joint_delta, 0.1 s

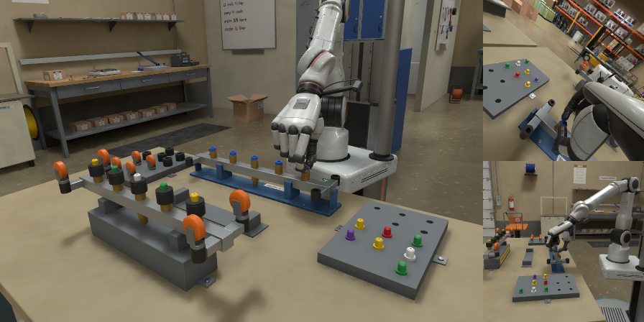R joints -32 -10 129 -21 23 16, 492 275 88, 7 5 -100, 92 39 9, 4, tips 25 47 154, 26 81 157, 9 64 89, -15 61 80, -31 59 73. Torso joints 404. Base. Camera 1085 815 402, -56 -76 -33, -79 61 -5

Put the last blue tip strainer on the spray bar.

R500501501500499500501t500499500i500501500m500500500r500500500l501500500 B500500500
